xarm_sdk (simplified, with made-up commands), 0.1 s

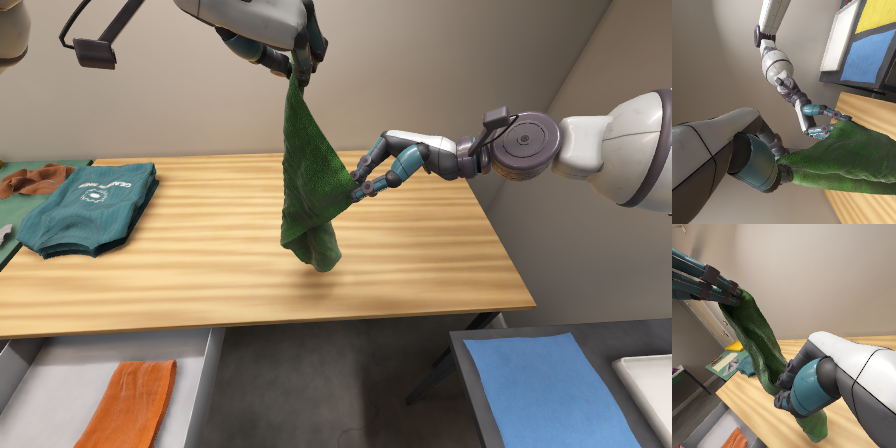R 528 -37 1173, -34 78 -52, 91 40 1, 0, tips 22 46 154, 31 64 155, 7 60 153. L 584 56 1347, 66 -21 -72, 19 98 -11, 0, tips 22 -49 153, 32 -64 155, 11 -64 156. Base. Head 0 49. Camera 158 0 1499, 66 0 -75, 0 -100 0
right.set_servo_cartesian([528.4, -37.2, 1173.2, 178.9, -58.5, 114.7])
right.set_gripper_position(0)
right.move_thumb(21.7, 45.7, 154.0)
right.move_index(30.9, 63.9, 155.4)
right.move_middle(6.8, 59.9, 153.0)
left.set_servo_cartesian([584.4, 55.7, 1346.5, -171.5, 43.4, 175.0])
left.set_gripper_position(0)
left.move_thumb(22.3, -48.9, 153.4)
left.move_index(31.6, -63.5, 154.8)
left.move_middle(11.4, -63.5, 156.1)
base.move(0.0, 0.0, 0.0)
head.move(0.0, 48.7)

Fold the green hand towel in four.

right.set_servo_cartesian([532.6, -45.8, 1179.2, 178.8, -55.2, 114.9])
right.set_gripper_position(2)
right.move_thumb(26.9, 86.2, 135.0)
right.move_index(27.6, 35.2, 141.6)
right.move_middle(6.9, 51.4, 147.7)
left.set_servo_cartesian([583.9, 59.0, 1344.7, -170.1, 39.4, 183.5])
left.move_thumb(26.2, -87.2, 135.2)
left.move_index(27.8, -38.8, 142.3)
left.move_middle(7.2, -48.1, 147.4)
base.move(-0.1, 0.0, 0.0)
